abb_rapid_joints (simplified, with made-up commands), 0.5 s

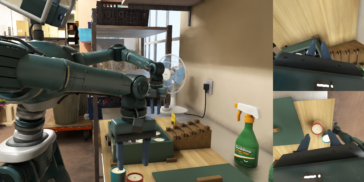R joints 108 67 -116 113 -87 79 -68, 406 -314 115, -1 0 -100, -93 -38 1, 60. L joints 105 40 -114 94 -79 75 -60, 495 205 124, 0 0 -100, 94 -34 0, 19. Torso joints 473. Base. Camera 430 -898 407, -3 99 -16, 100 3 1
T_ROB_R: MoveAbsJ [107.8,66.9,-116.1,113.4,-87.0,78.7,-67.5], v10, fine, tool0;
T_ROB_R: g_MoveTo 59.9;
T_ROB_L: MoveAbsJ [105.2,40.2,-114.3,94.0,-79.0,75.0,-60.2], v10, fine, tool0;
T_ROB_L: g_MoveTo 19.1;
Set_torso [472.8];
Set_base [0.0,0.0,0.0];

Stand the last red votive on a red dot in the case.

T_ROB_R: MoveAbsJ [105.8,66.4,-116.6,112.1,-88.8,76.6,-68.0], v40, fine, tool0;
T_ROB_L: MoveAbsJ [102.1,41.7,-116.0,72.5,-75.4,75.9,-63.8], v300, fine, tool0;
Set_base [0.0,-0.1,0.0];
